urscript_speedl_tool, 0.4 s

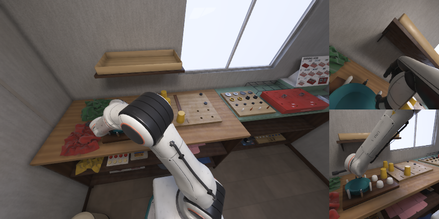R -324 591 587, 5 83 56, 2 -56 83, 43, tips 22 23 173, 22 113 177, 8 62 106, -14 57 94, -30 55 85. Base. Head -8 45. Camera 1590, 0 70 71, 100 0 0

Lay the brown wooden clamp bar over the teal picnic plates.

speedl(in_tool([-0.185, 0.014, 0.021, 0.05, 0.22, -0.51]), a=5)
rq_move(205)
set_thumb([0.005, 0.025, -0.034])
set_index([0.004, -0.024, -0.041])
set_middle([0.000, 0.000, 0.000])
set_ring([0.000, 0.000, 0.000])
set_little([0.000, 0.000, 0.000])
set_base([0.000, 0.000, 0.000])
set_head([0.00, 0.00])
